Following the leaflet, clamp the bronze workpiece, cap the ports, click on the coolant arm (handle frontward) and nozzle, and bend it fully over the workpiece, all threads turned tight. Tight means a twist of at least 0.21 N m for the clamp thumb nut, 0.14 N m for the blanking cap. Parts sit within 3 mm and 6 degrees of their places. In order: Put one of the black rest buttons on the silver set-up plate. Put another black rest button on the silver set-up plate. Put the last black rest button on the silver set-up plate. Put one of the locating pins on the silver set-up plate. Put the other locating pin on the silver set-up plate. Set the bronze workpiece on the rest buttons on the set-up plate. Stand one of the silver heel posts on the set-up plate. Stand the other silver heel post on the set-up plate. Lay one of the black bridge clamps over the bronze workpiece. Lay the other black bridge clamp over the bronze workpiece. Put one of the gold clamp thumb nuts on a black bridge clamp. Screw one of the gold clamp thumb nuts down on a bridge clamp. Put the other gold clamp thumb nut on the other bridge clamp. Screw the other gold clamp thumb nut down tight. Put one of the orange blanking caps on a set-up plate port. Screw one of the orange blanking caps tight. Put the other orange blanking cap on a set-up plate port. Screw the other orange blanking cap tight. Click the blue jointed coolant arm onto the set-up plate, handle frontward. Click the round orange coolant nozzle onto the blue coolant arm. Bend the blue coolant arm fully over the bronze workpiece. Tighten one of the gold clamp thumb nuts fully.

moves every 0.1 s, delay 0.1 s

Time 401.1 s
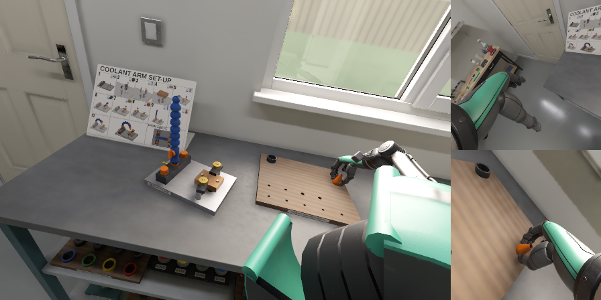C533 R626617396499600500480500598022t515528624i524565625m506565625r490540561l479540555e599561298 L411504303501600500580500440096t515512623i521394624m504394625r487393622l472396602e424512225 E447526

R500495500m500493497r500501497l500501498
R500485500
R492476499
R479471498500502500500i499493498r500501499l500501498
R466470498500504500500
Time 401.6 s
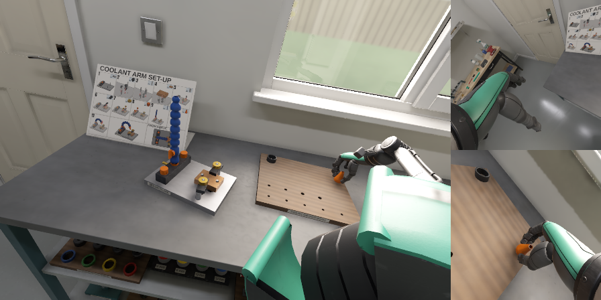C533 R625612396499600500480500598021t515528624i524564625m506565625r490541557l478541552e600559296 L411504303500600500580500440096t515512623i521394624m504394625r487393622l472396602e423512225 E447526

R457471498500505500500e510492481
R452472498500505500500r500501499e507492484
R449473498500506500500
R448473498500506500500
R447474497500506501500
